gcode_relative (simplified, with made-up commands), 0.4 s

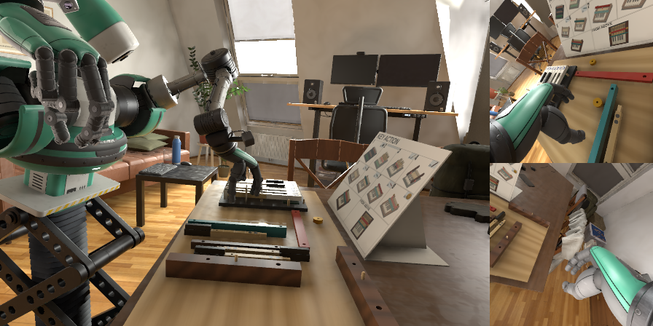R 421 -382 303, 1 0 -100, 100 -1 1, 21, tips 15 29 125, 24 65 126, 7 65 126, -10 40 66, -21 39 60. L 485 106 103, 0 4 -100, -45 -89 -4, 69, tips 15 -5 125, 24 -89 125, 6 -89 126, -10 -40 66, -21 -39 60. Base. Camera 712 -678 352, -28 94 -20, 96 29 5

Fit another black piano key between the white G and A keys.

T1 G91 G1 X0.0 Y0.0 Z0.0 A0.0 B0.0 C0.0 S20.9
T2 G91 G1 X-53.6 Y-54.7 Z-7.9 A-1.0 B-0.3 C-30.3 S68.8
